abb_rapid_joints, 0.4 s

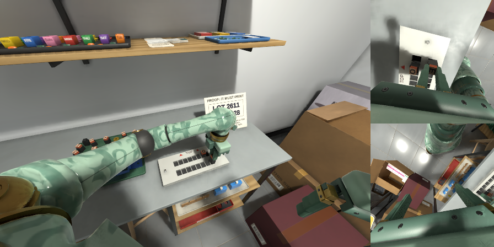R joints 109 55 -80 138 -114 121 -137, 329 -199 1057, -1 0 -100, 0 100 0, 110. L joints 66 14 -60 84 105 -133 -118, 516 67 873, -1 0 -100, -70 -71 0, 17. Torso joints 299. Base. Head 26 40. Camera 158 37 1344, 69 33 -64, 43 -90 0
T_ROB_R: MoveAbsJ [108.8,54.6,-80.0,137.6,-113.8,121.1,-136.8], vmax, fine, tool0;
T_ROB_R: g_MoveTo 110.0;
T_ROB_L: MoveAbsJ [66.2,13.7,-59.9,84.1,104.6,-133.4,-118.1], vmax, fine, tool0;
T_ROB_L: g_MoveTo 16.8;
Set_torso [298.8];
Set_base [0.0,0.0,0.0];
Set_head [25.7,40.1];

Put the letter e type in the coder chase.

T_ROB_R: MoveAbsJ [108.7,54.6,-80.1,137.6,-113.9,121.0,-136.9], vmax, fine, tool0;
T_ROB_L: MoveAbsJ [63.4,12.7,-58.3,82.9,100.4,-132.2,-120.8], vmax, fine, tool0;
T_ROB_L: g_MoveTo 0.0;
Set_base [0.1,-0.1,0.0];
Set_head [25.6,40.1];
